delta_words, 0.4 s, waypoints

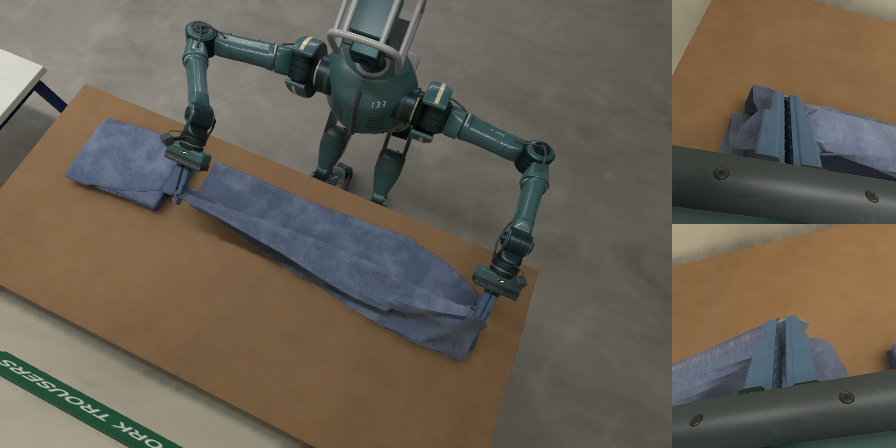R -439 946 422, -36 49 -79, -91 -1 41, 6. L 385 994 84, -36 49 -79, -91 0 41, 3. Base. Camera 1181, 0 95 32, 100 0 0

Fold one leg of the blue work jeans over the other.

R left 1 down 1 near 1 tipaway 0 open 1 L down 1 near 1 tipaway 0 close 2 B496500500
